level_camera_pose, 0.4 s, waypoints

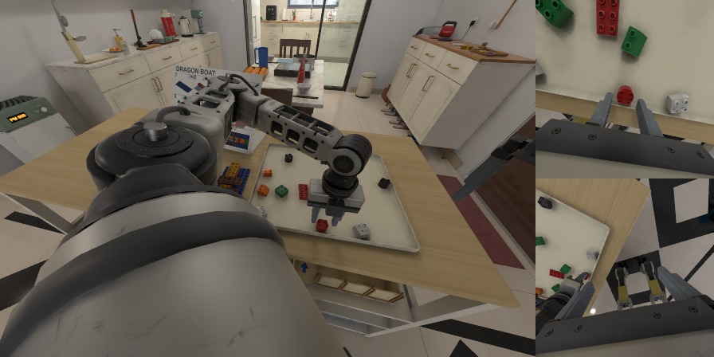R 307 190 113, 0 100 0, 47 0 -88, 110. L 148 404 259, 0 100 0, 98 0 -19, 42. Base. Head 62 44. Camera 453, 0 70 71, 100 0 0
R577547278500600500547500412110 L537601315500600500598500481042 B500500500 E500500

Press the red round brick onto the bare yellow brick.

L537607315 E499500
